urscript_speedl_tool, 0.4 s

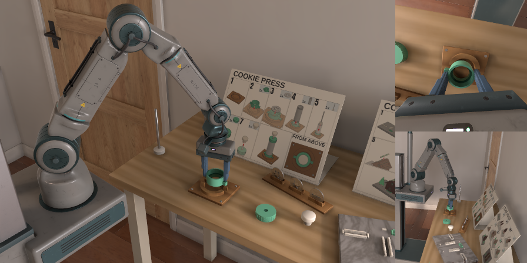R 35 817 1098, -1 100 -1, -93 0 37, 57. Base. Camera 887, -1 52 86, 100 3 0

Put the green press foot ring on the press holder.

speedl(in_tool([-0.008, 0.015, 0.035, 0.00, 0.00, -0.01]), a=5)
rq_move(145)
set_base([0.000, 0.000, 0.000])
